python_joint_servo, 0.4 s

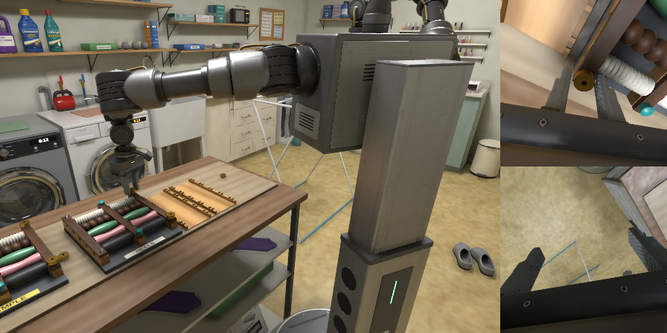R joints 135 33 -91 137 -76 43 -160, 339 -187 453, 0 0 -100, 0 100 0, 110. L joints 68 72 -88 75 -69 -2 136, 426 628 77, 0 0 -100, -69 72 0, 31. Torso joints 835. Base. Camera -610 589 582, 85 -34 -40, -36 -93 1
right.servo_j([2.364, 0.570, -1.584, 2.388, -1.318, 0.751, -2.798])
right.gripper.move(0.110)
left.servo_j([1.181, 1.254, -1.535, 1.304, -1.213, -0.029, 2.379])
left.gripper.move(0.031)
torso.move(0.835)
base.move(0.000, 0.000, 0.000)

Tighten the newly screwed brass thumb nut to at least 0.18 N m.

right.servo_j([2.364, 0.571, -1.585, 2.388, -1.318, 0.750, -2.800])
left.servo_j([1.174, 1.254, -1.525, 1.303, -1.217, -0.031, 2.430])
left.gripper.move(0.012)
